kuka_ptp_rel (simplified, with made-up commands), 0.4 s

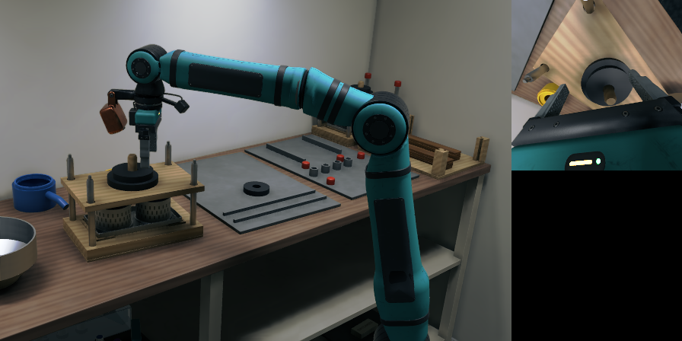R joints -53 7 80 0 93 -14, 468 533 208, 0 0 -100, -92 39 0, 110. Base. Camera -971 903 749, 85 -39 -36, -40 -92 6

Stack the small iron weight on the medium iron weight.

PTP_REL {A1 6.75, A2 -4.81, A3 4.82, A4 -0.23, A5 -0.21, A6 -6.77}
GRIP(103.0)
